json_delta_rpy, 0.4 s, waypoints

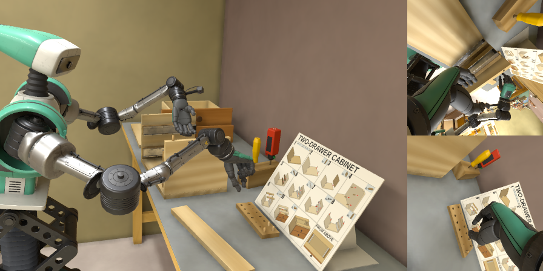R 673 -209 126, 24 -22 -94, 80 60 6, 7, tips 15 31 124, 15 62 125, 6 44 74, -10 40 66, -22 39 59. L 580 69 264, 5 -100 -1, -3 -1 100, 56, tips 15 -11 124, 21 -83 125, 4 -82 125, -13 -83 122, -27 -85 109. Base. Camera 202 -1263 646, 29 91 -30, 96 -29 5

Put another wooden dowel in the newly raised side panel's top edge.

{"right": {"position": {"x": 69.4, "y": -73.0, "z": -60.6}, "rotation": {"roll": -0.1, "pitch": -0.2, "yaw": -20.3}, "thumb": {"thumb_x": 0.0, "thumb_y": -0.2, "thumb_z": 0.0}, "index": {"index_x": 0.0, "index_y": 0.0, "index_z": 0.2}, "middle": {"middle_x": -0.1, "middle_y": -0.2, "middle_z": -0.7}, "ring": {"ring_x": 0.0, "ring_y": 0.2, "ring_z": 0.3}, "little": {"little_x": 0.3, "little_y": 0.0, "little_z": 0.0}}, "left": {"position": {"x": 0.1, "y": 0.1, "z": 0.6}, "thumb": {"thumb_x": 0.0, "thumb_y": -0.2, "thumb_z": 0.0}, "index": {"index_x": 0.1, "index_y": -0.2, "index_z": 0.1}, "middle": {"middle_x": -0.1, "middle_y": 0.2, "middle_z": -0.1}, "ring": {"ring_x": 0.1, "ring_y": -0.4, "ring_z": 0.2}, "little": {"little_x": -0.1, "little_y": -0.3, "little_z": 0.0}}, "base": {"forward": -0.2, "left": 0.0, "turn_left": 0.0}}
